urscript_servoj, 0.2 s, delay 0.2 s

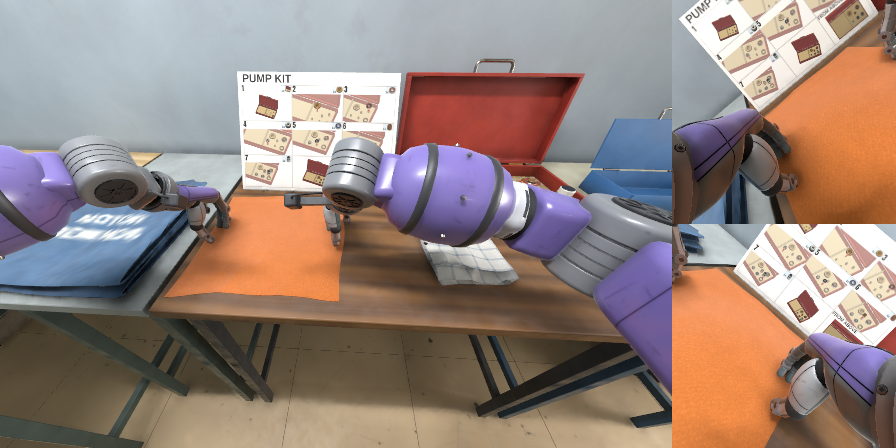R joints 115 22 -80 104 47 -86 70, 565 26 816, -1 0 -100, 99 15 -1, 32, tips 15 24 124, 24 70 126, 6 70 125, -10 40 66. L joints 128 72 -96 112 65 -56 42, 559 287 816, 0 0 -100, -99 12 0, 32, tips 15 -24 124, 23 -70 125, 6 -70 125, -10 -40 66. Torso joints 262. Base. Head 3 41. Camera 212 4 1152, 75 4 -66, 5 -100 0
servoj([2.0039, 0.3797, -1.3915, 1.8102, 0.8128, -1.4984, 1.2254]) # right
rq_move(171) # right
set_thumb([0.015, 0.024, 0.124]) # right
set_index([0.024, 0.070, 0.126]) # right
set_middle([0.006, 0.070, 0.125]) # right
set_ring([-0.010, 0.040, 0.066]) # right
servoj([2.2338, 1.2498, -1.6680, 1.9605, 1.1374, -0.9826, 0.7270]) # left
rq_move(171) # left
set_thumb([0.015, -0.024, 0.124]) # left
set_index([0.023, -0.070, 0.125]) # left
set_middle([0.006, -0.070, 0.125]) # left
set_ring([-0.010, -0.040, 0.066]) # left
set_torso([0.262])
set_base([0.000, 0.000, 0.0000])
set_head([0.0517, 0.7214])

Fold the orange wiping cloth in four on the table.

servoj([1.9969, 0.3778, -1.3961, 1.8039, 0.8066, -1.4919, 1.2245]) # right
rq_move(170) # right
set_thumb([0.015, 0.024, 0.125]) # right
set_index([0.024, 0.070, 0.125]) # right
set_middle([0.006, 0.070, 0.126]) # right
servoj([2.2202, 1.2471, -1.6714, 1.9552, 1.1263, -0.9695, 0.7311]) # left
rq_move(169) # left
set_thumb([0.015, -0.023, 0.124]) # left
